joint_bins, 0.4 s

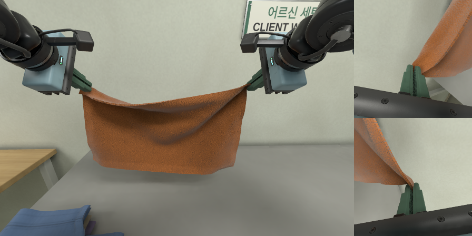R joints 153 42 -77 101 -113 85 -34, 620 -208 379, 85 2 -52, 52 1 85, 3. L joints 144 45 -64 104 -117 94 -36, 606 244 380, 85 2 -53, -53 -3 -85, 3. Torso joints 278. Base. Head 0 20. Camera 246 0 420, 94 0 -34, 0 -100 0

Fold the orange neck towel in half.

124 124 127 116 125 122 121 12 125 125 126 116 124 121 121 0 128 128 128 128 128 128
